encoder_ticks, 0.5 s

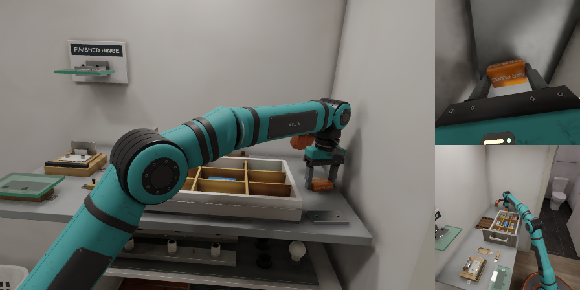R joints 49 35 54 0 90 -69, 674 -703 15, 0 0 -100, -35 94 0, 70. Base. Camera -139 -471 398, 94 11 -32, 13 -99 3
2605,2451,2668,2048,3073,1258,70,0,0,2048

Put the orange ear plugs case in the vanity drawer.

2591,2428,2630,2048,3133,1295,68,0,0,2048
